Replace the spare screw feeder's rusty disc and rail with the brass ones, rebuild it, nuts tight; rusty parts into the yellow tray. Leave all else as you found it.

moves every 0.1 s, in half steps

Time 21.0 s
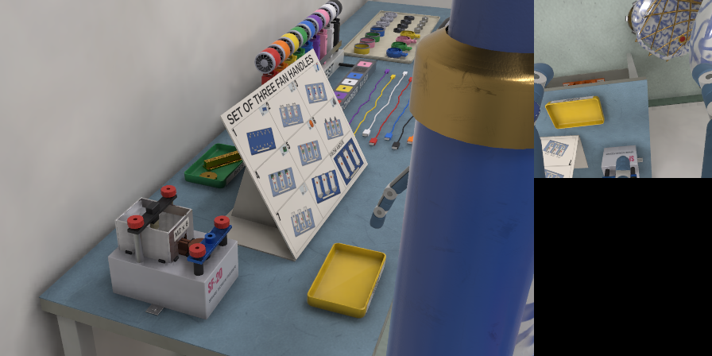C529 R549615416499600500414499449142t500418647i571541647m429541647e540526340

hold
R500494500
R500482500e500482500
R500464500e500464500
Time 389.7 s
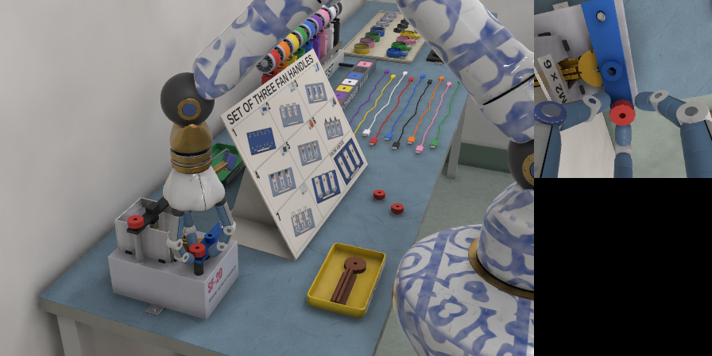C529 R468645453500600501545500410030t500477647i520511646m480512647e532534460

R500498500t500503500i498499500m503498500
Rt500505500i496498500m504497500
R500498500t500505500i496498500m505497500
R500498500t500505500i496498500m502498500
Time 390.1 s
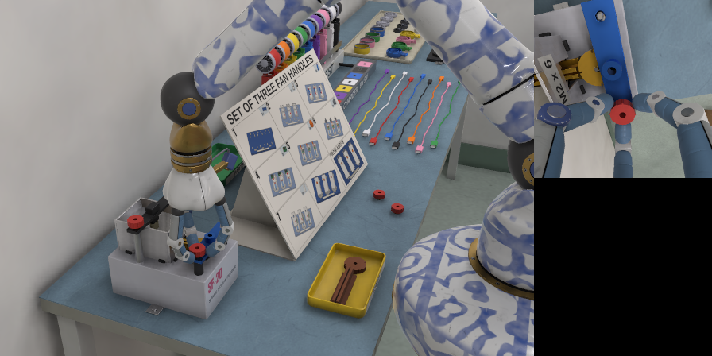C529 R468645453500600501544500410024t500480647i517510647m482510647e532534460

Rt500500499i496498500m500500499
R500500500500508500500t500507496i492496496m509494495
R500500500500544500500t500513494i485492492m517490491
R500500500500582500500t500514494i485492491m518490491
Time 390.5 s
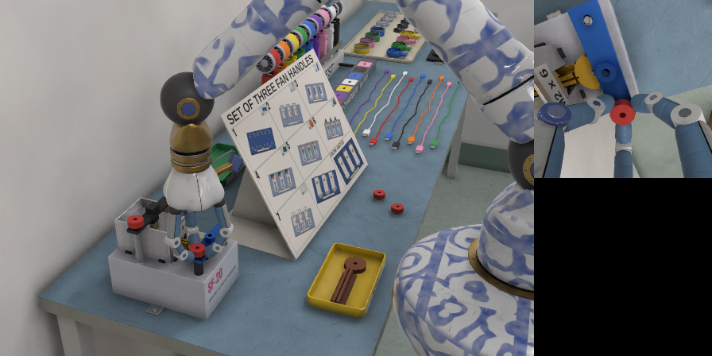C529 R468645453500600500525500403021t500482646i516508646m484510646e532534459

R500498500500604500500i484492491m517489491
R500498500502610501500t500514493i482491489m518487489
R500498500502610501500t500516492i480490488m519486488
R502498501502610501500t500517492i478490487m520485487
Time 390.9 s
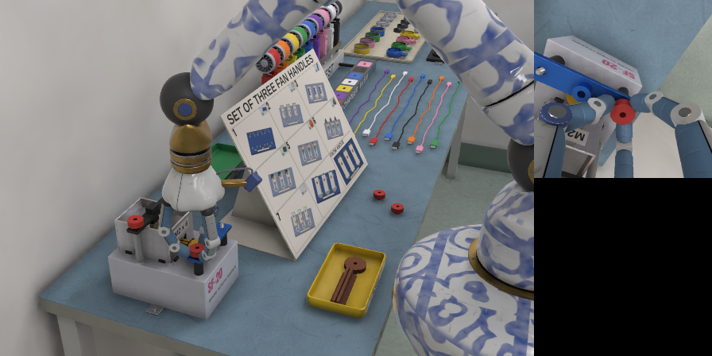C529 R468645453500600500450500414020t500482646i516508646m485510646e530532452

R502498501500610500500
R500498500500610500500
R500498500502610501500
R500498500502610501500
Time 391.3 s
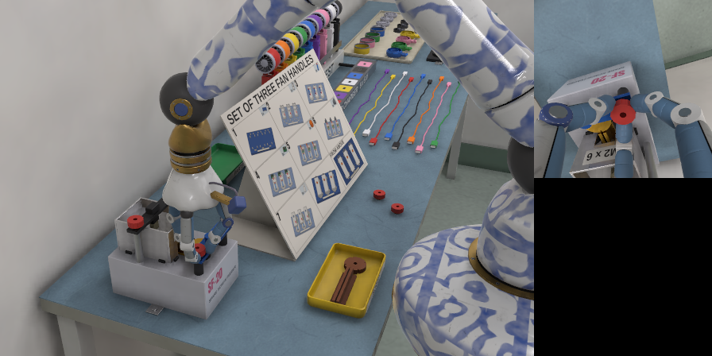C529 R467645453500600500403500475020t500483646i516508646m485510646e529530445

R502500501502610501500
R502500501500610500500
R502498501502610501500
R502500501502610501500
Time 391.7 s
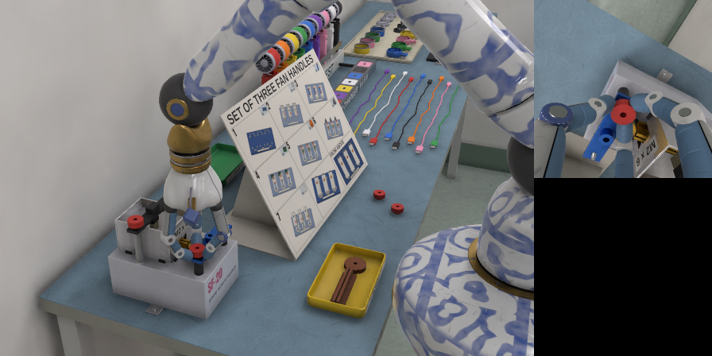C529 R467645452500600500414500552019t500483646i516508646m486511646e527530438

R502500501502610501500i477491487m519484487
R502498501502606501500
R500498500502590501500t500511495i482498492m510485493
R500500500501572503500t500513494i479497490m511484491
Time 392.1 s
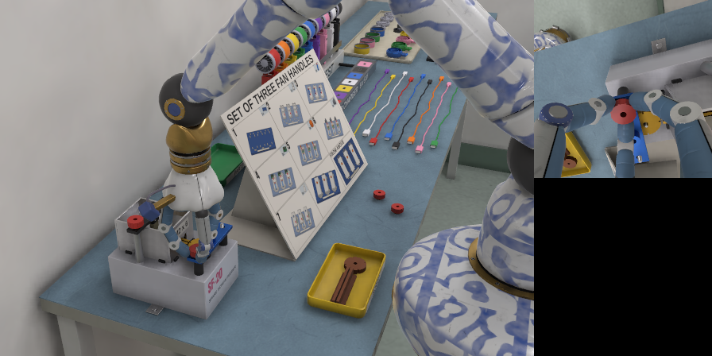C529 R467645452500600500468500595020t500482646i517507646m486511646e526531432

R500500500501562503500t500511494i481499491m509485492
R502500501500560500500t500512494i480497490m511484491
R502500501500560500500t500514493i478496489m513483490
R500498500500558500500t500516492i476495487m515482488
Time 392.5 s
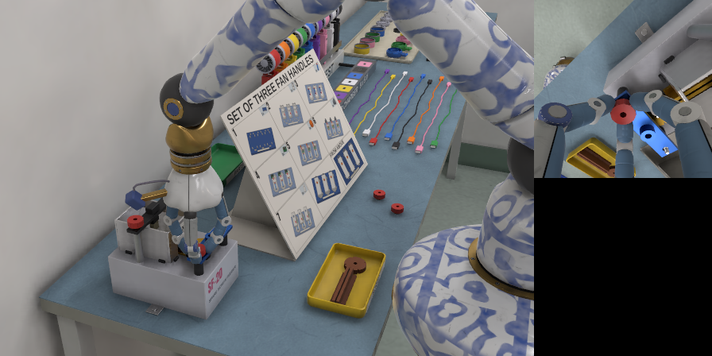C529 R467645452500600500510500600020t500482646i517506646m486510646e525531429

R500498500502546501500t500517492i475495487m516481488
R500500500502530501500i475496487
R502498501500522500500
R502498501500520500500
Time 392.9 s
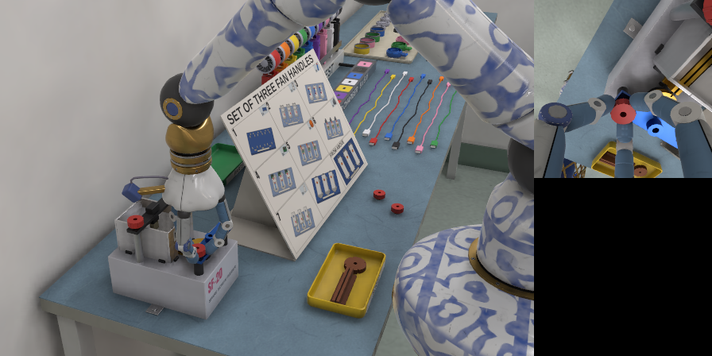C529 R467645452500600500531500595020t500482646i517506646m486510646e524532426

R500500500500494500500
Ri474497487m515480488
hold
hold
hold
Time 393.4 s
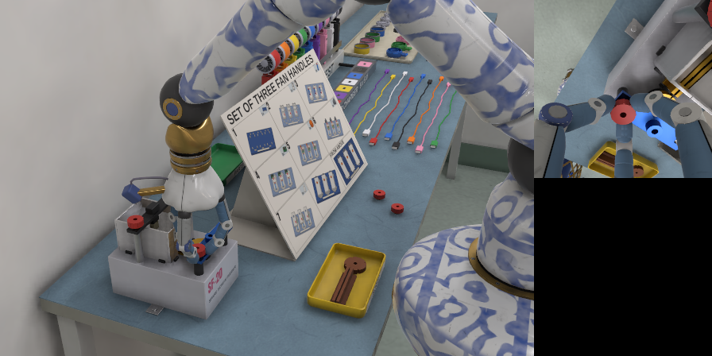C529 R467645452500600500526500596021t500482647i518507646m486511647e524532426

Rt500511495i484495492m512489493
Rt500503499i496499499m503497499
Rt500499500i500501500m499500500
R500498500t500499500i501501500m498500500
R500486500t500498500i501502500m498500500
R503472504500500500500t500498500m498500500
R516466513500490500500t500496499i503502499m496502499
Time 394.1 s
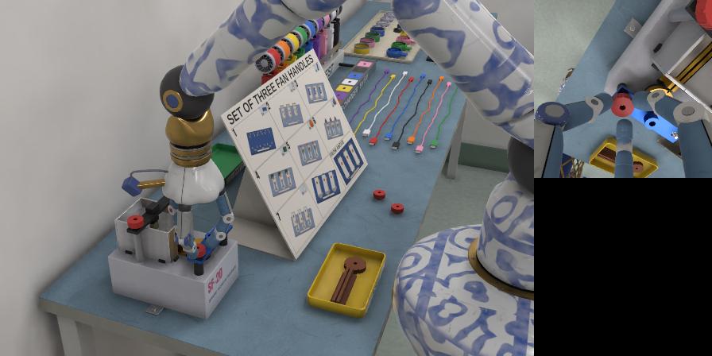C529 R468642453500600500526500597026t500479647i519509647m483512647e526530426

R532472524500478500500i502502500
R556480544500464500500t500498500i502502500m496501500
R574488560500454500500i501502500
R587494570499448497500t500499500
